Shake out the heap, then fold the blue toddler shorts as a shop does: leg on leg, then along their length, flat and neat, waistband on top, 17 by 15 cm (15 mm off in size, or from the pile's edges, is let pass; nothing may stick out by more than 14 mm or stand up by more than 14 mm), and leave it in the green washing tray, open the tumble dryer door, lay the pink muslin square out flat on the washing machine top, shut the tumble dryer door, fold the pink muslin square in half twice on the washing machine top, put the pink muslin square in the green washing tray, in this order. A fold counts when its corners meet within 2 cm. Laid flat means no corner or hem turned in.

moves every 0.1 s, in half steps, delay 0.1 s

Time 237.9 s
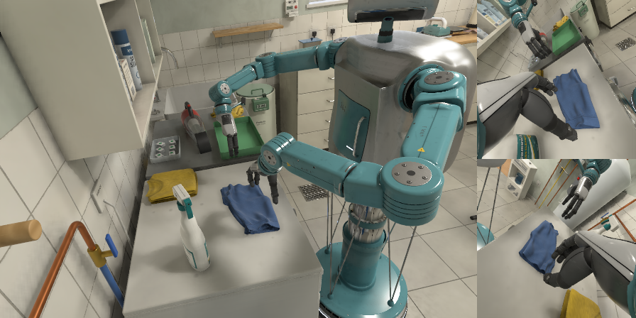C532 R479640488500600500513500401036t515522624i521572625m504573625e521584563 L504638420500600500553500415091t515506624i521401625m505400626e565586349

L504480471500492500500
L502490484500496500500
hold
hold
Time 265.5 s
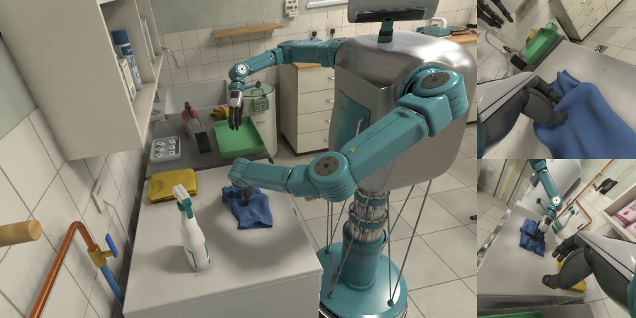C532 R484629520495598483474483405044t515518624i521576625m504576625e547580593 L487673455500600500515500401013t515473625i521444626m504445626e543606389

L501510496i500508498m500507499
L501510496i500508498m500507499
Lt500494499i499505498m500502499
Lt501481495i498510496m500505497
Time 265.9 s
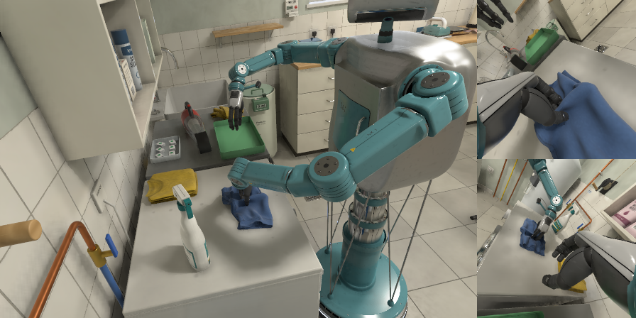C532 R484629520495598483474483405044t515518624i521576625m504576625e547580593 L487673455500600501515501401009t515474625i522450625m504449626e543606389

Lt503469489i497517492m501509494
L501508496500500500500t504463485i497521489m501511494
hold
hold
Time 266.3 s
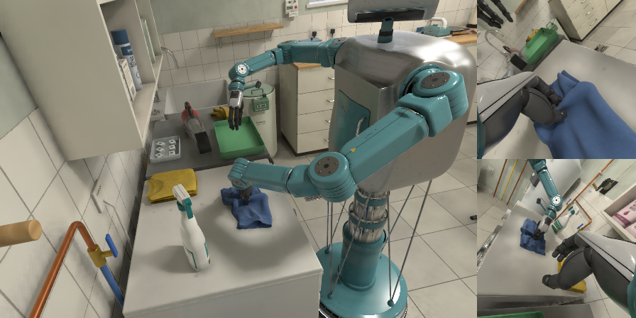C532 R484629520495598483474483405044t515518624i521576625m504576625e547580593 L487673454500600500515500401002t515468624i522452625m504451624e543606389

Li497521489m501510495
Lt504466485
Li497522489
hold
Lt505465485i497522488m502511494
hold
